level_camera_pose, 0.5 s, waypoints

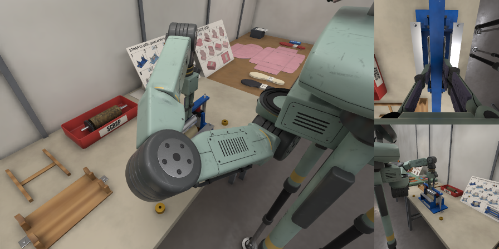R -6 405 540, 0 100 0, 81 0 -59, 26. Base. Camera 1385, 2 65 76, 100 -3 0
R498601385500600500581500441026 B500500500

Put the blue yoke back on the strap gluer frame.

R498602385500600500580500440015
